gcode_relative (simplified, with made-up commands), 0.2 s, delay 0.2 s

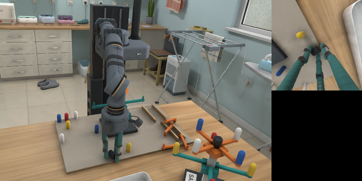R 666 -218 850, 1 0 -100, 96 27 1, 39. Base. Camera 1320 -473 1467, -81 40 -43, 41 91 9

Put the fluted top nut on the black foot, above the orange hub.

G91 G1 X0.0 Y0.1 Z0.5 A0.1 B-0.2 C0.0 S21.2
